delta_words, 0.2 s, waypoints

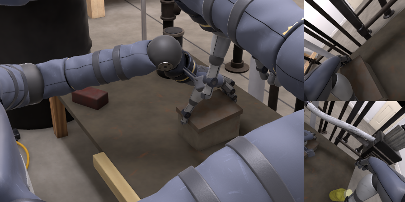R 129 375 711, 0 100 0, 88 0 47, 96, tips 15 -12 123, 21 106 124, 4 106 125, -13 107 122, -28 104 102. L 122 608 1017, 4 99 16, -85 12 -51, 96, tips 14 22 118, 21 -115 119, 4 -114 120, -12 -115 117, -28 -107 100. Camera 683, -1 50 87, 100 2 0

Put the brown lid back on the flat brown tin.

R right 0 L right 2 down 5 away 10 tipnear 1t500480506i500516506m500507501r500505502l500500500
